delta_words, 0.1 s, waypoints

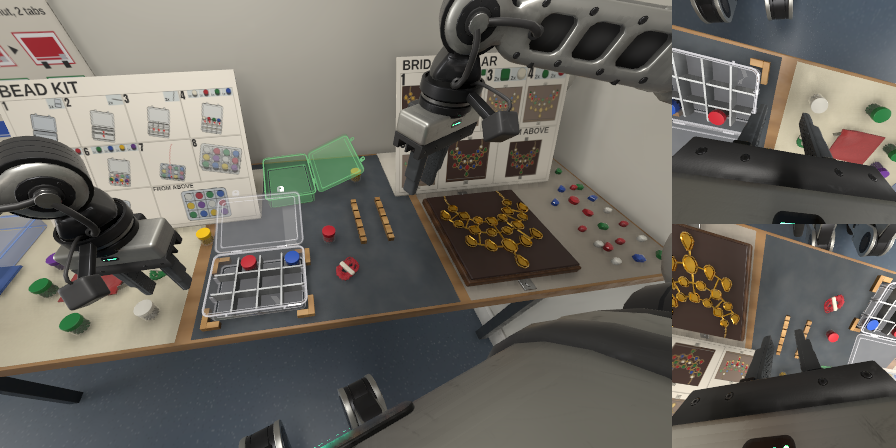R 135 256 318, 0 100 0, -82 0 -57, 31. L -266 354 188, 3 100 1, -99 3 -14, 46. Base. Head -23 49. Camera 429, 0 75 66, 100 0 0

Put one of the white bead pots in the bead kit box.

R right 0 L left 44 up 1 near 20 tipleft 2 B500500500 E500499
